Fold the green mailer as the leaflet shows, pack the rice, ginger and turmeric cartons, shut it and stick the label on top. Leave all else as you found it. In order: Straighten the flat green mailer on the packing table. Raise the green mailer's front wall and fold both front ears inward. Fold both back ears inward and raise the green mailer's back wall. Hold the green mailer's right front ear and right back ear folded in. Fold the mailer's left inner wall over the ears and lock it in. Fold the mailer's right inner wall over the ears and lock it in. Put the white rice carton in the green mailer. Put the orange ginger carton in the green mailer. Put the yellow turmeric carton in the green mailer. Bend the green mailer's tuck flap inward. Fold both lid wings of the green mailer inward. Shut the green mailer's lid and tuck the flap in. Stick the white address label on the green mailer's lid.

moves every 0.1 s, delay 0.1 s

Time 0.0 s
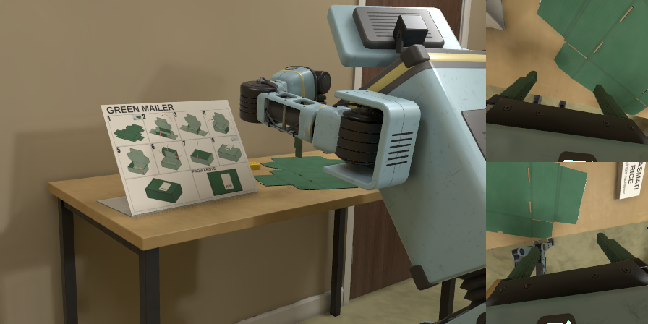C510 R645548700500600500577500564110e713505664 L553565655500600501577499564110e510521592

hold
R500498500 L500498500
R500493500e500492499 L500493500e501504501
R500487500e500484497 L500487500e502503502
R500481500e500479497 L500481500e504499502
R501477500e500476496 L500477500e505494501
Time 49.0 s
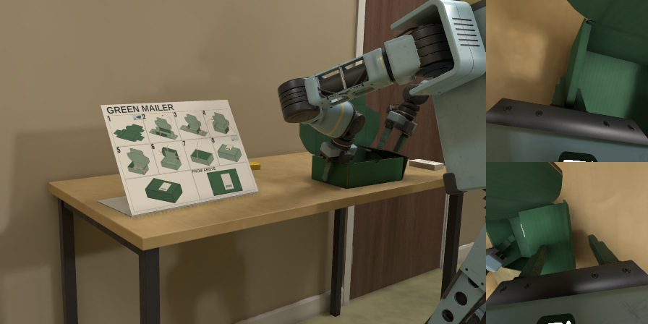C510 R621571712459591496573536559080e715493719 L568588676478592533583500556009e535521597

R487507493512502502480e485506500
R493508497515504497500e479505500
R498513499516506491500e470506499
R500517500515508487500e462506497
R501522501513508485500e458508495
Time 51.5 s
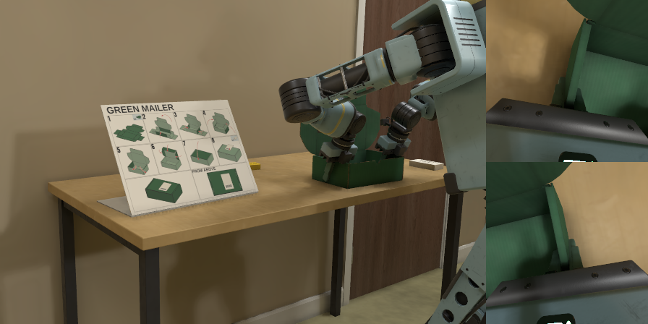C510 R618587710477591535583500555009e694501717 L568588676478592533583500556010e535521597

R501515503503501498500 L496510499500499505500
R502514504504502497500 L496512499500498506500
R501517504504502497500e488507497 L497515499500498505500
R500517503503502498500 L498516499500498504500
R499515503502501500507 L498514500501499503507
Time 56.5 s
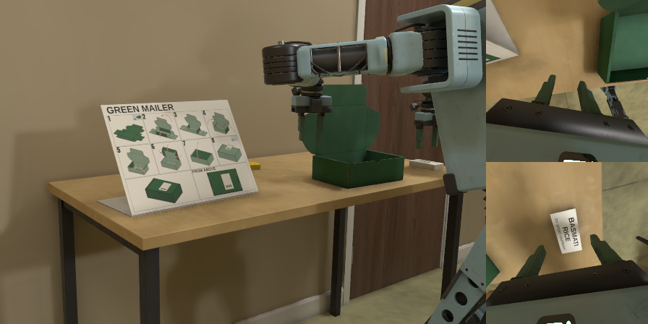C510 R669574751500600500580500561086e731490716 L550554653500600500597500525044e523498580

R500532500
R500527500
R501518500
hold
hold
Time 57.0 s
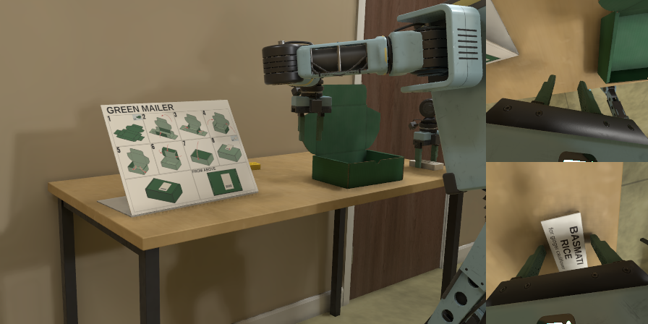C510 R670590751500600500580500560086e727496717 L550554653500600500597500525044e524498580

R500500499500501500467
hold
hold
hold
hold
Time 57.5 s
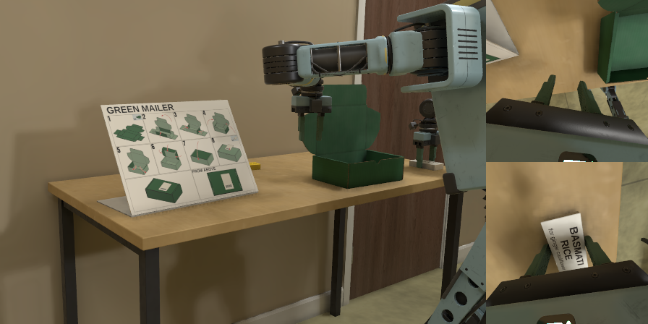C510 R670590751500600500580500560058e727496717 L550554653500600500597500525044e524498580

hold
R500497500
R500483500
R500466501
R500454501e511478498
R500453500e510478498
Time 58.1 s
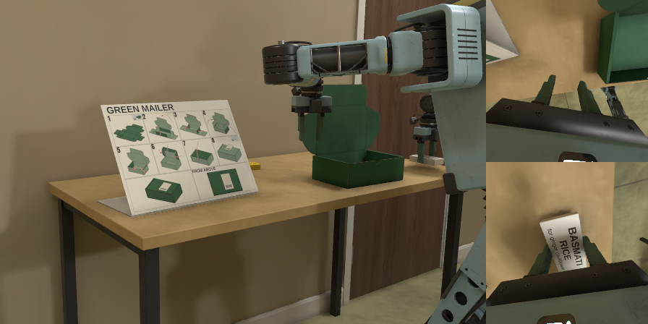C510 R669583751500600500580500560057e729493716 L550553653500600500597500525044e524498580

R499470499
R500491499
R500499500
hold
R498499498
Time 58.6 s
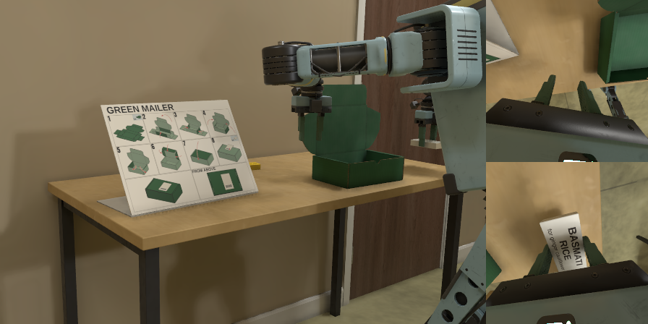C510 R669570751500600500580500560057e732487716 L550554653500600500597500525044e523498580

R486497486
R472495473501500500500
R465494467e483494504
R465493465e481493504
R465493466500501501500e476494505
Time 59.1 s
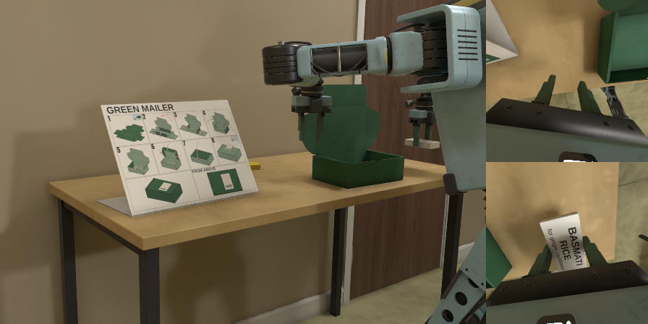C510 R660568741500600501580499560057e728486717 L550553653500600500597500525044e523498580

R465494466
R464493467501501500500 L500500500
R463492468501501500500
R463494469500501500500e466496502
R462495470e463496500
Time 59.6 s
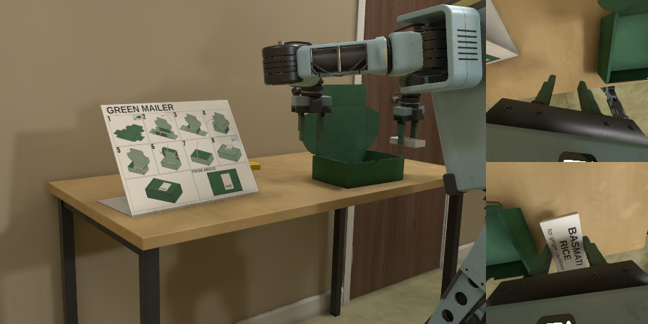C510 R641565723500600502581499558057e713484719 L550553653500600500597500525044e523498580

R462497470499501501500e462497498
R461499470
R461502471
R460504472500501500500
R460506473e457506490
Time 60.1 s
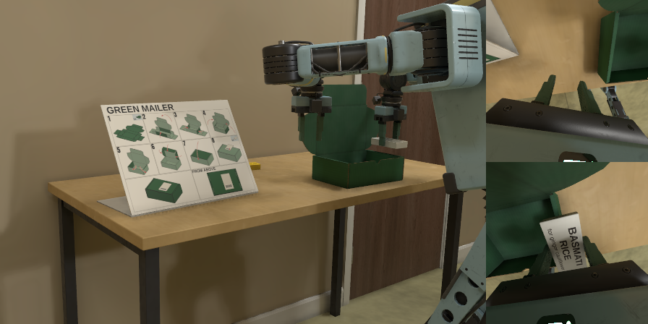C510 R620564706500600501582500557057e692484717 L550554653500600500597500525044e524498580

R463508475499500500500e459506488
R476505485
hold
hold
R501500500
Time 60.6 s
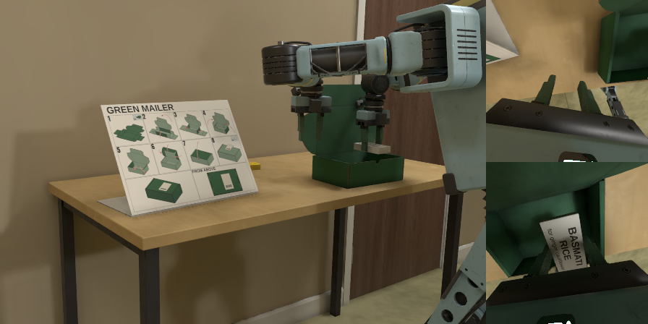C510 R605566696500600500582500557057e676486712 L550554653500600500597500525044e523498580

R500503500
R500519500
R500536500
R501543499
R500539500e493521496
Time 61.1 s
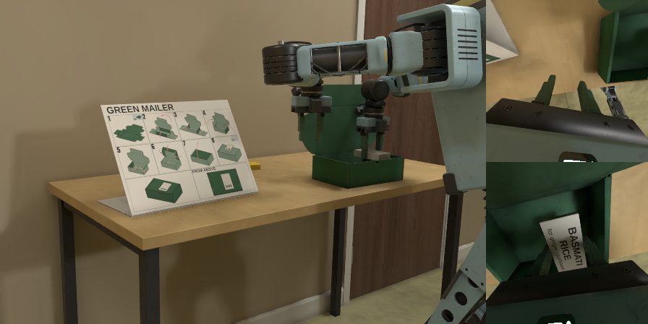C510 R606574696500600500582500557057e675491712 L550554653500600500597500525044e523498580

R500531500e494516496
R500521500500500500515e496512497
R500511500
R501504500
hold
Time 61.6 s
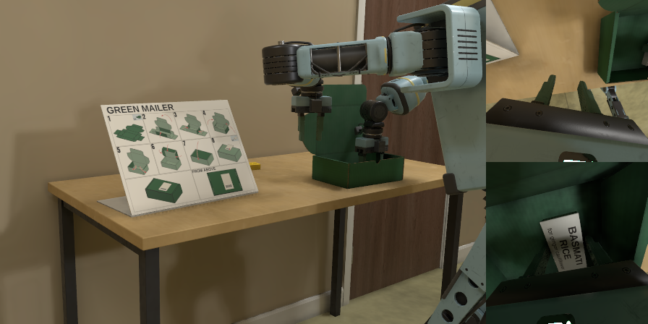C510 R605589696500600500582500557072e673500710 L550554653500600500597500525044e523498580

hold
R500500500
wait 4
R500499500
hold
hold
hold
R500478500500500500503
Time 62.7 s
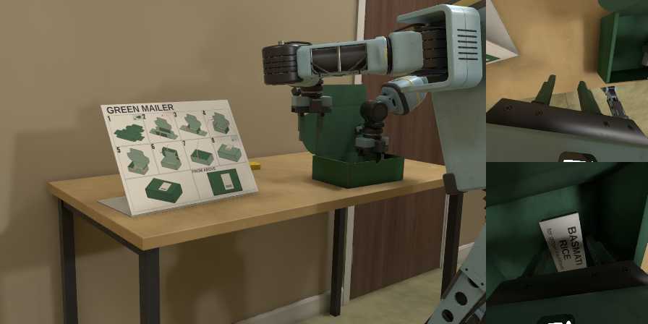C510 R606589696500600500582500557072e673500710 L550554653500600500597500525044e523498580

R500456500
R500445500e508466505
R504451502e510469504
R518469513501500501500e523479508
R534490524502500501500e538490512
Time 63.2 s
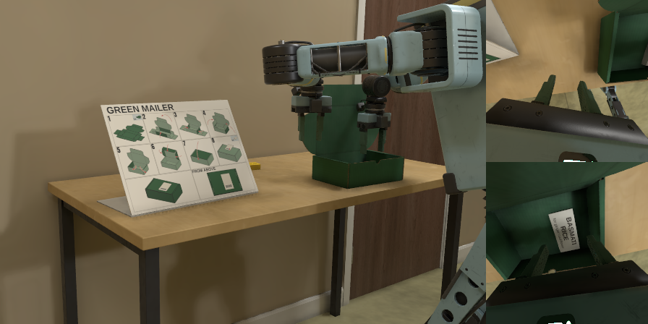C510 R607567697499600500582500557075e677487713 L550553653500600500597500525044e524498580

R543500529503499502500e546495512
R544500530503499502500e549495510
R543500529503499502500e547496506
R543500529503499501500e546498503
R542498529503499502500e548497500
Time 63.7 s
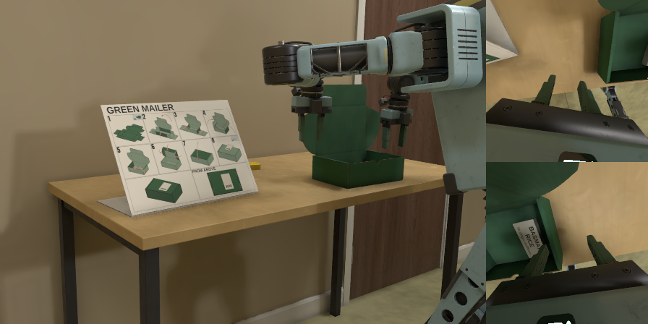C510 R629566713495600506581500558075e700484718 L550554653500600500597500525044e524498580

R544502529502499502500e548500498
R543500530503499502500
R543499529503499502500
R542499529503499502500
R543500530503500501503
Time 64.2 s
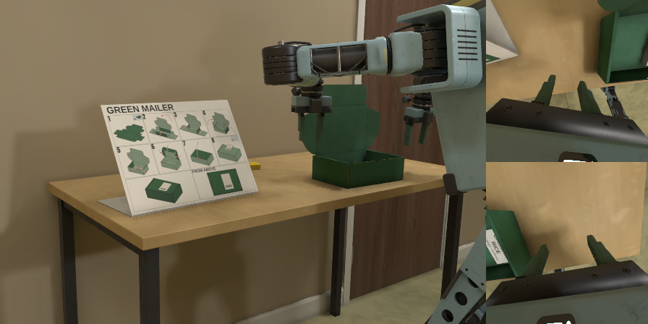C510 R653566729491599511580501560075e726484717 L550554653500600500597500525044e523498580

R542500530503500501500e537501486
R543500530503499502500e537502484
R542500530503499502500e533503484
R543501529502499502500e530505484
R542498530503499502500e528504483
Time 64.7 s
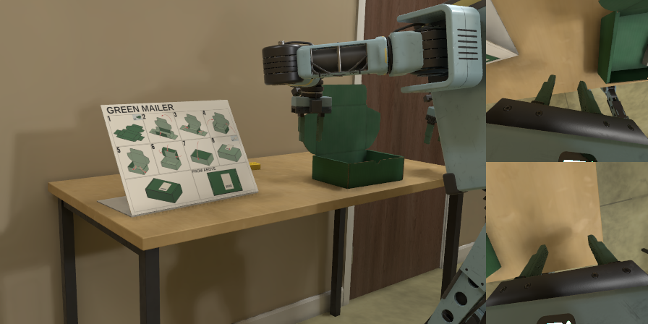C510 R675566746487598516580500561078e747486710 L550554653500600500597500525044e524498580

R543500530503499502500e524505484
R542500530503499502500
R543501529503500502500
R543500530503500502500
R543499530503499502500
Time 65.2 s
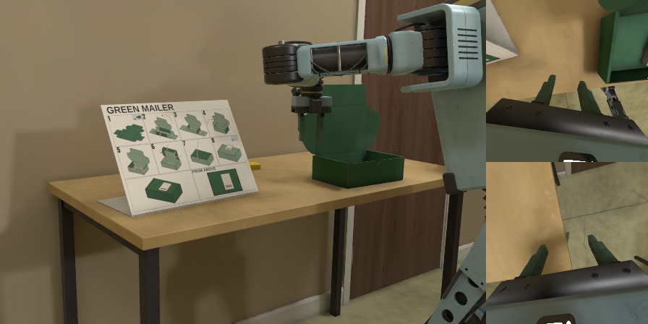C510 R699565762483596521579501562078e760488701 L550554653500600500597500525044e524498580

R543500530503499502500
R543500531503499502500
R543500530503499502500
R542499530503499502500
R543500530503499501500
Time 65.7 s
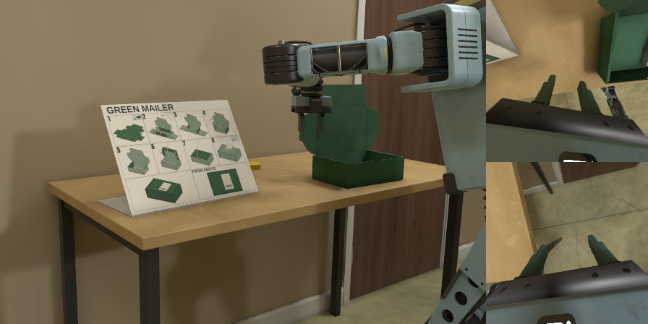C510 R722565779478594525577501563078e764490698 L550554653500600500597500525044e524498580

R540500528503499501500e491500507
R525500517503500501500e494498506
R508498507e498498502
hold
hold
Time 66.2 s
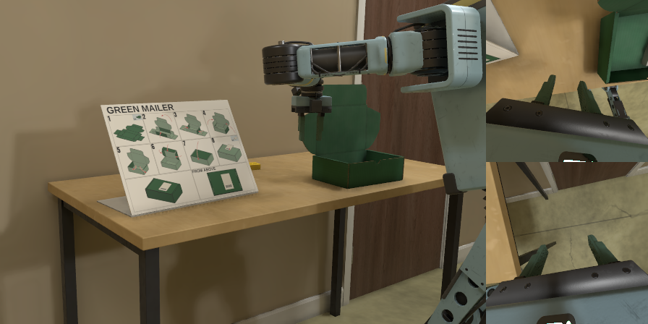C510 R735565789475592529577500564078e761490701 L550553653500600500597500525044e523498580

hold
hold
B501499503
B503495512
B506491525
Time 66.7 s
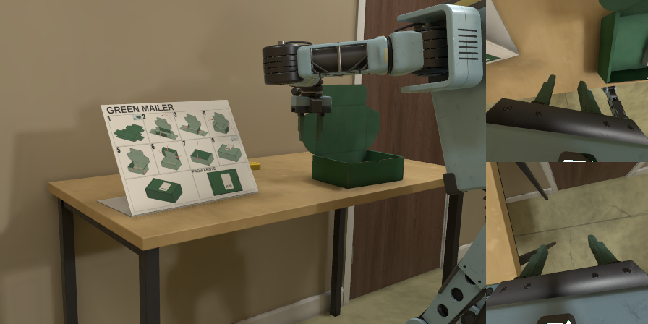C510 R734565789476592529577500564078e761490701 L550554652500600500597500525044e524498580

B509486538
B512482549
B514478559
B516476567
B518474573
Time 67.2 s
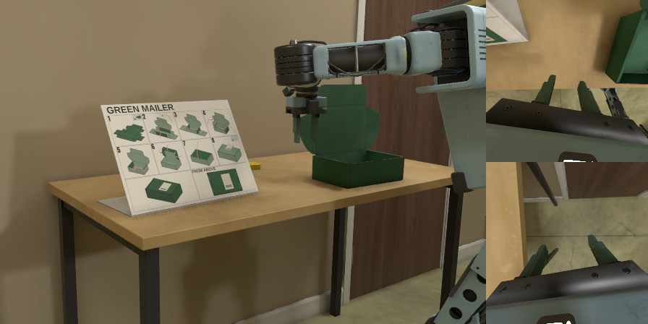C510 R702565809471592525564500577078e747490723 L545554642500600500591500542044e530498568

B519473575
B519473576
B519473574
B518475570
B516477565
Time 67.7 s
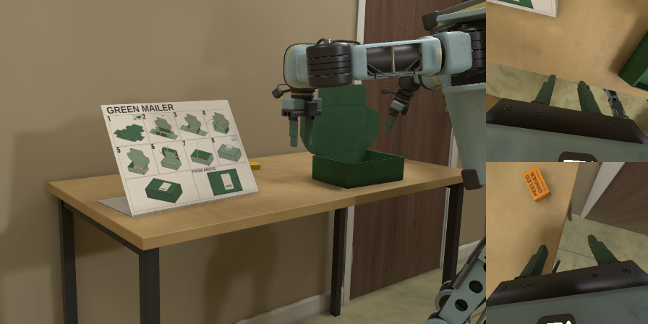C510 R645565829465593515541500591078e712490758 L540554625500600500576500565044e547498549

B514480557
B511483545
R501499499500500500500 B508487534
B505492522
hold
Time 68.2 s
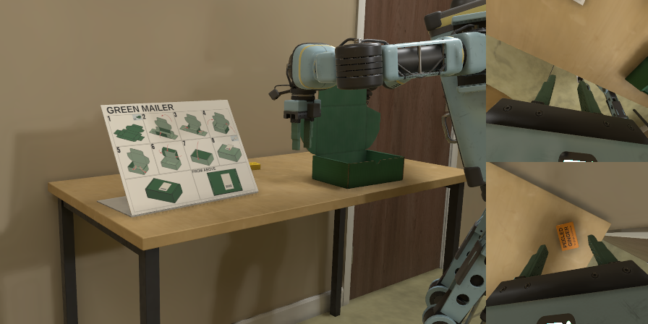C510 R607565833463593509524500597078e682490777 L540554613500600500563500578044e561498539

hold
R500499499
hold
hold
R497501500
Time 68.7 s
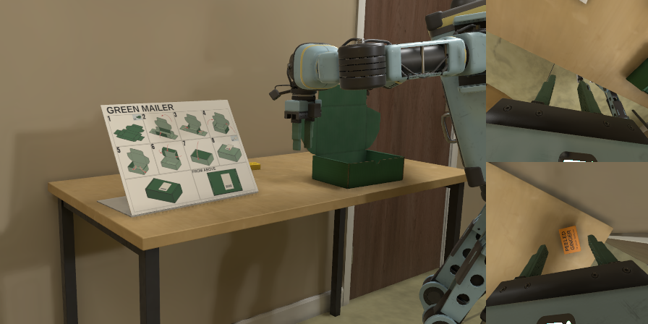C510 R606565832463593509523500597078e679490777 L540554612500600500562500578044e562498538

R494501500
hold
hold
hold
R498519501500499499500
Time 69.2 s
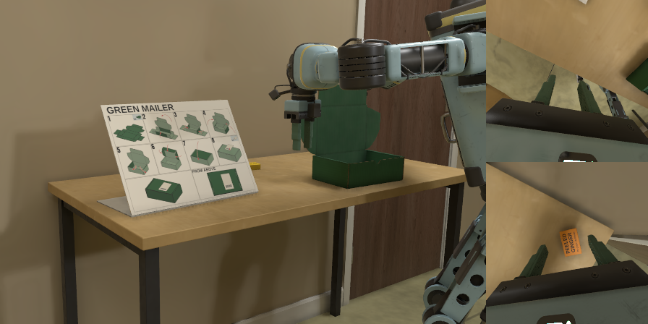C510 R604565832463593509523500597078e678491778 L540554612500600500562500578044e562498538

R496538502
R497543501500499500500
R498537501
R500532501
R500527500
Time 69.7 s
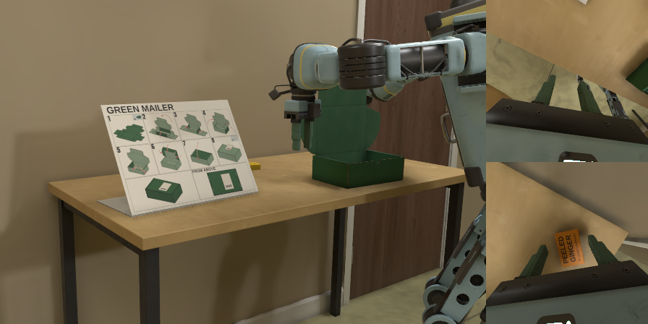C510 R603583833463593508522500598078e670497777 L540554612500600500562500578044e562498538

R500516500
R500506500
hold
R500499500500500500468
hold
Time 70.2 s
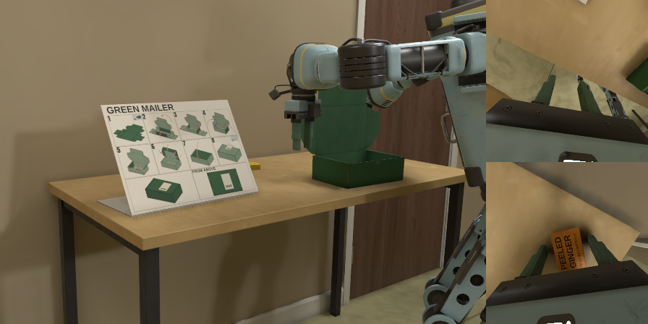C510 R603589833463593508522500598078e666502776 L540554612500600500562500578044e562498538

R500500500
hold
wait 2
R500498500
R500483500e505487503
R500466500
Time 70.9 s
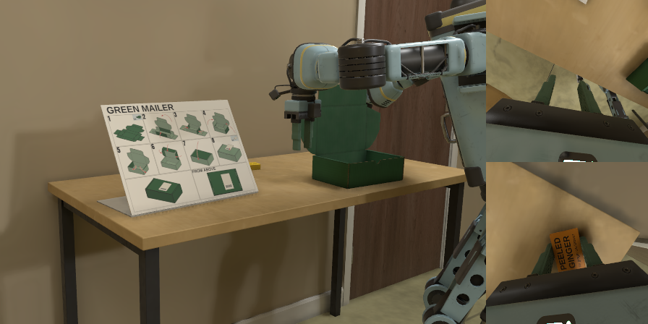C510 R603589833463593508522500598049e666502776 L540554612500600500562500578044e562498538

R500454500
R501454500
R500471500
R499490500
hold
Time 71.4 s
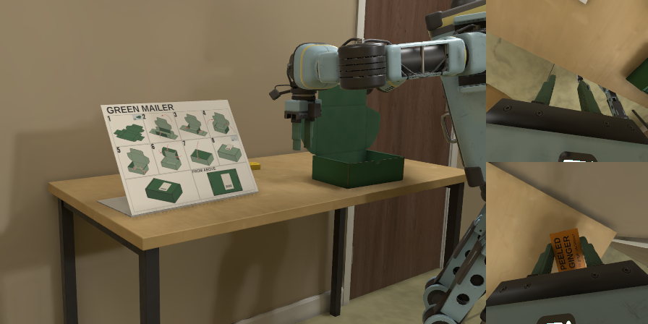C510 R603569833463593508522500598049e675492778 L540553612500600500562500578044e562498538

hold
R493499479500499500500 L488486489504492506518
R487498458500498500500 L476473479508484512536
R484495448500498501500 L471467473509481514500
R484496448500498500500e513493499 L470468473508481515532
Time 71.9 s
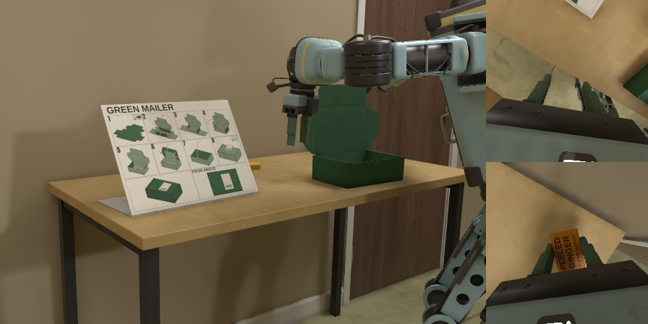C510 R600569824463593508520500598049e679491778 L535548608491600505553500585066e566496532

R483497450500497500500 L469467474507481516500
R483498450499497500500 L471469476505482516500
R485499449499498500500 L482481484503489510500
R484497449499498500500 L494494494
R484497449499497500500
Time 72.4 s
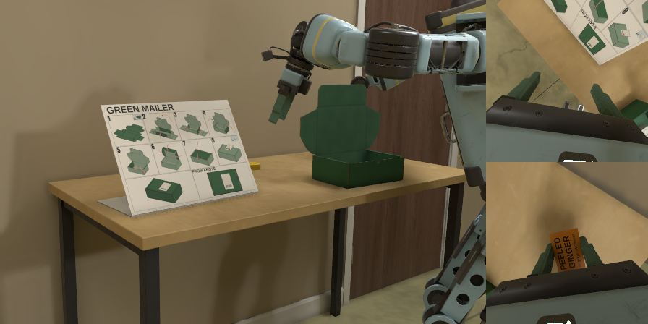C510 R592567797463593506516500599049e682489777 L521532595464593509525500597098e573491521

R483497450500497500500
R484497450500497500500
R485497453 L500500500
R491498471499499500500
hold
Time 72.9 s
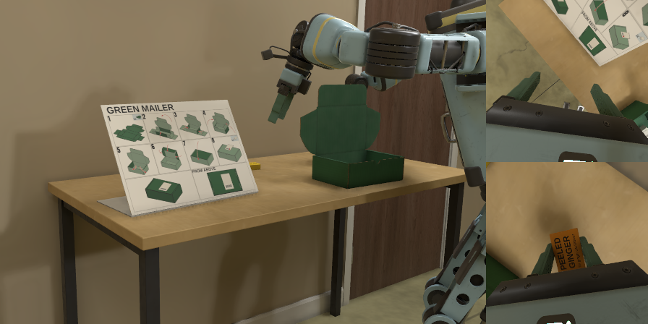C510 R584566770463593505512499599049e675488778 L521532595464593509524500597098e573492521

R500500500
hold
B500501499
B500502494
B500505485
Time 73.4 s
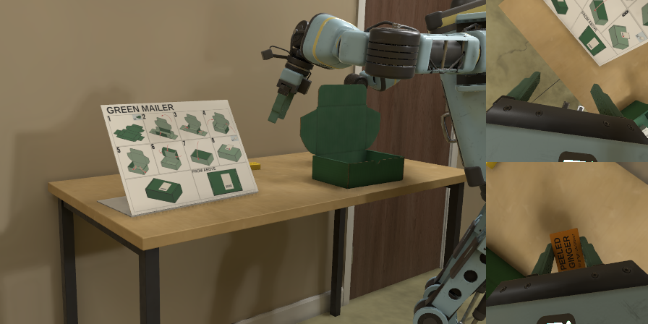C510 R583565767463593504511500599049e674488777 L521532595464593509525500597098e573491521

B500508474
B499512464
B499516454
B500519446
B500521438
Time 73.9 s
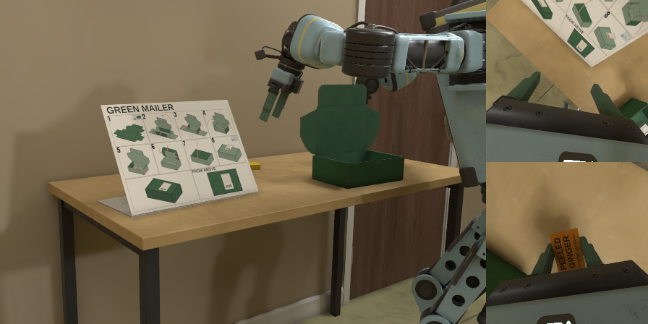C510 R597566771464593508522500598049e689488771 L516532606465593513535500594098e560492527

B500522431
B500524426
B501526423
B501526421
B501526420
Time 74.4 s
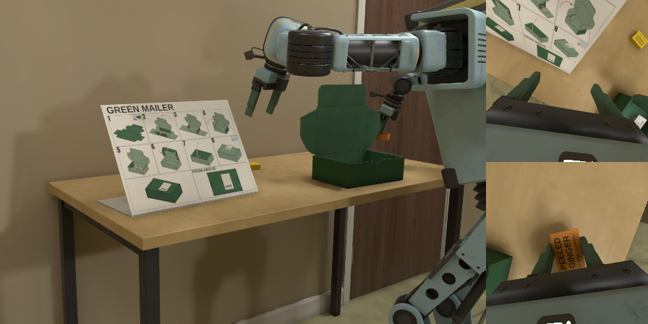C510 R630565773467593517546500589049e719488749 L510532634470593521558500582098e532491546

B500526421
B500525423
B500524427
L500500500 B500522433
B500520441
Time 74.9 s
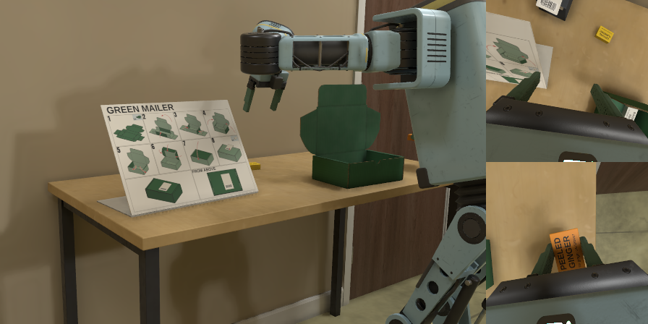C510 R667565764473593526570500571049e746488716 L512532667477593529579500561098e508491576

B500517448
B500514457
B500511466
B500508477
B500504488
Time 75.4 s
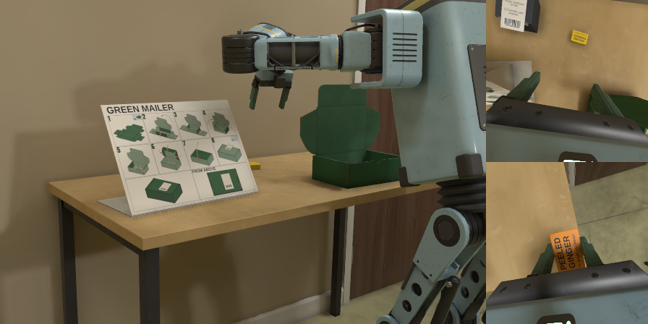C510 R689565754479593530582500557049e757488692 L518532686483593533589500546098e497491598

hold
hold
hold
hold
hold
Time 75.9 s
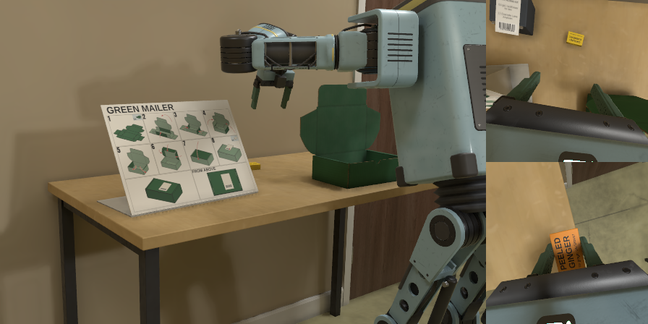C510 R691566753479593531583500556049e758488689 L520532689484593533590500544098e497491601

R481500489 L494513515
R462501478 L488525531
R454501474 L485532538
R455499474500500501500e480497519 L484531537
R456499473 L485530536
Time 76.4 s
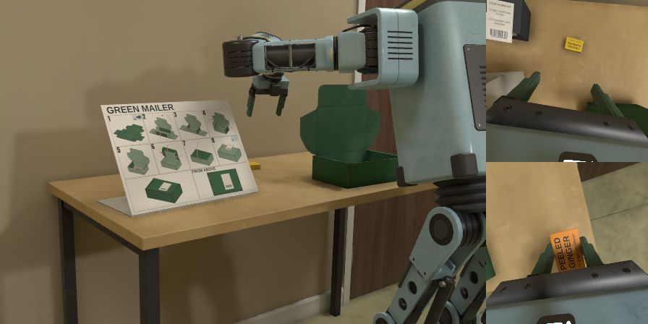C510 R678566745479593531583500555049e753489694 L515541699484593533590500544098e498495608

R456498472500499501500 L486529536
R456498472 L486531538e515511530
R457497473 L485531538e517510531
R456497473 L485529537
R456497472e459499522 L487529534
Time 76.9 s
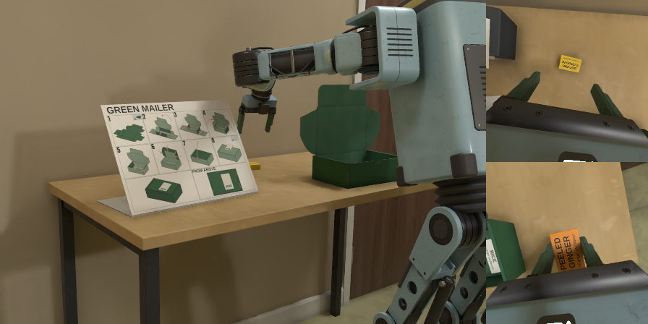C510 R654565730478593531583501556049e739488705 L507557719484593533590500544098e505502624

R457496474e456498520 L492517521
R456496474e454500518 L497505508
R456497474e451502515
R456498475e449503511 L500499500
R455499476e447504508
